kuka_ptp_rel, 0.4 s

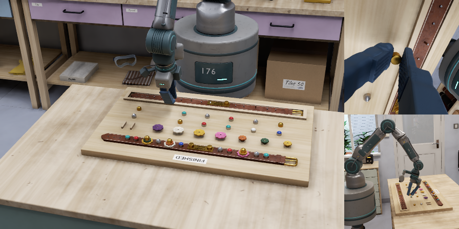R joints 17 40 111 -4 48 -95, 434 -133 77, -34 5 -94, -93 14 34, 14. Torso joints 264. Camera 1890 63 888, -85 -11 -51, -11 99 -3

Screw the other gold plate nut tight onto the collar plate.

PTP_REL {A1 -8.11, A2 -2.76, A3 6.40, A4 3.78, A5 -3.56, A6 5.06}
GRIP(12.1)
